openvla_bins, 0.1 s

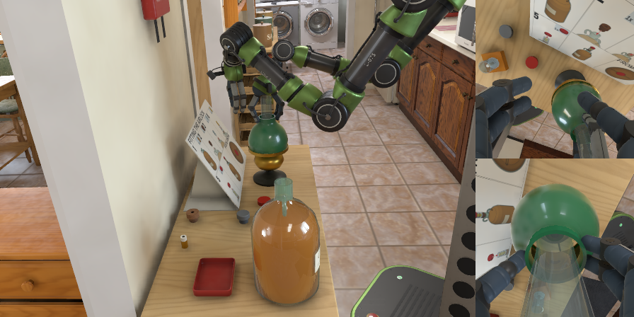R 104 -148 1515, 8 90 43, 94 -21 26, 54, tips 0 -36 145, 12 35 146, -12 35 146. L -6 -173 1381, 8 90 43, -29 -39 87, 48, tips 0 33 146, 12 -32 147, -12 -32 147. Base. Camera 777, -7 -90 -43

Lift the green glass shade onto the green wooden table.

128 122 125 128 128 128 78 128 128 128 128 128 128 128 128 128 128 128 128 128 128 128 99 128 128 128 128 128 128 128 128 128 128 128 128
